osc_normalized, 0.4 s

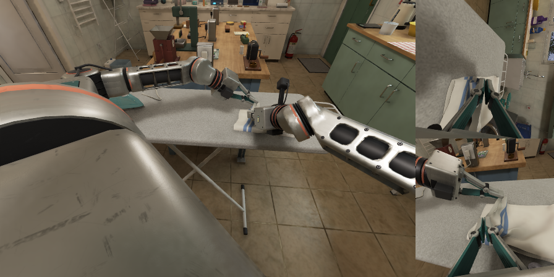R 581 360 947, 39 74 -55, 89 -46 0, 2. L 675 429 933, 73 -43 -54, 33 -46 82, 3. Camera 124 63 1327, 46 55 -69, 77 -64 0

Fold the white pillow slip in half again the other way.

[0.007, -0.010, 0.006, -0.001, -0.002, -0.016, 0.96, 0.011, -0.012, 0.003, 0.047, 0.015, -0.001, 0.94]
